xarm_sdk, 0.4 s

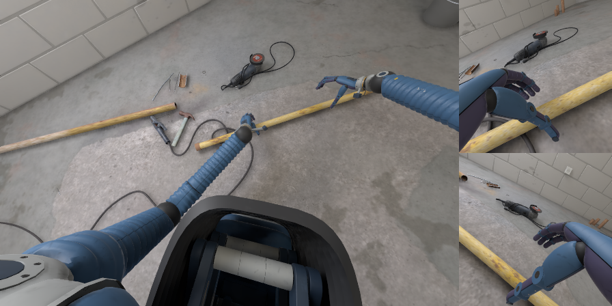R 944 -278 177, -9 40 -91, 76 61 19, 112, tips 15 -22 141, 23 105 142, 6 105 142, -10 106 137. L 763 72 84, 28 -35 -90, -87 -48 -8, 83, tips 15 7 142, 23 -90 142, 6 -90 142, -10 -91 137. Camera 280 18 958, 31 18 -93, 21 -97 -12
right.set_servo_cartesian([943.6, -277.6, 177.4, 168.0, -20.9, 133.1])
right.set_gripper_position(818)
right.move_thumb(15.3, -21.6, 140.8)
right.move_index(22.9, 105.3, 142.2)
right.move_middle(6.0, 105.2, 142.1)
right.move_ring(-10.5, 105.9, 137.4)
left.set_servo_cartesian([763.4, 72.4, 84.4, -174.6, -25.9, -63.3])
left.set_gripper_position(604)
left.move_thumb(14.8, 7.4, 141.6)
left.move_index(22.9, -89.9, 142.2)
left.move_middle(6.2, -90.4, 142.1)
left.move_ring(-10.4, -90.8, 137.4)

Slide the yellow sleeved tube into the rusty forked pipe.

right.set_servo_cartesian([943.6, -277.6, 177.5, 168.0, -20.9, 133.1])
right.move_thumb(15.2, -21.6, 141.1)
right.move_index(23.0, 105.1, 142.2)
right.move_middle(6.0, 104.5, 142.1)
right.move_ring(-10.5, 106.5, 137.5)
left.set_servo_cartesian([769.1, 69.6, 61.2, -174.6, -26.0, -63.3])
left.set_gripper_position(605)
left.move_thumb(14.9, 7.4, 141.5)
left.move_index(22.9, -90.1, 142.2)
left.move_middle(6.2, -90.6, 142.1)
left.move_ring(-10.5, -91.0, 137.4)
